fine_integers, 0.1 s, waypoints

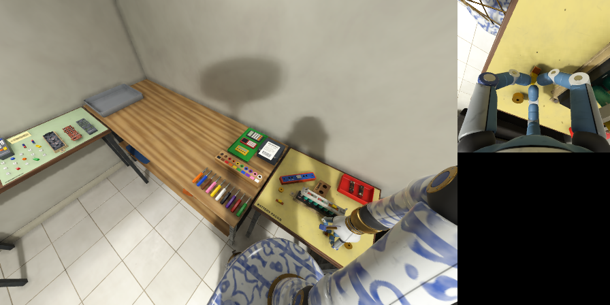R 363 -64 802, 0 0 -100, 99 10 0, 11, tips 0 -13 132, 12 7 132, -12 6 132. Base. Camera 2 196 1505, 51 38 -77, 59 -81 0
36310,-6365,80236,21049,23287,-10,1149,0,-1342,13243,1205,734,13248,-1207,650,13235,0,0,0

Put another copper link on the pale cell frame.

36596,-6031,86025,21063,23268,-9,0,0,-645,12830,305,34,12548,-307,150,12535,22,71,6
